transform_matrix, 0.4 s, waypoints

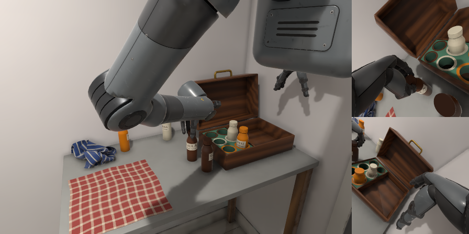R 321 -390 270, 0 0 -100, 100 0 0, 96, tips 17 -13 122, 29 106 124, 6 107 125, -18 107 121. L 489 -20 127, 0 0 -100, -87 50 -1, 21, tips 15 -29 123, 25 -67 124, 6 -67 124, -14 -62 121. Camera -133 461 537, 77 -50 -40, -56 -83 -3
right matrix: 0.000 1.000 0.000 0.321 1.000 0.000 0.000 -0.390 0.000 0.000 -1.000 0.270; gripper: 0.096; thumb: 0.017 -0.013 0.122; index: 0.029 0.106 0.124; middle: 0.006 0.107 0.125; ring: -0.018 0.107 0.121
left matrix: -0.496 -0.868 0.004 0.489 -0.868 0.496 -0.004 -0.020 0.001 -0.005 -1.000 0.127; gripper: 0.021; thumb: 0.015 -0.029 0.123; index: 0.025 -0.067 0.124; middle: 0.006 -0.067 0.124; ring: -0.014 -0.062 0.121

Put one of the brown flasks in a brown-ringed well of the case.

right matrix: 0.000 1.000 -0.001 0.322 1.000 0.000 0.000 -0.390 0.000 -0.001 -1.000 0.270
left matrix: -0.496 -0.868 0.003 0.490 -0.868 0.496 -0.002 -0.021 0.001 -0.003 -1.000 0.147; gripper: 0.007; thumb: 0.021 -0.066 0.106; index: 0.023 -0.043 0.115; middle: 0.006 -0.052 0.119; ring: -0.014 -0.060 0.121
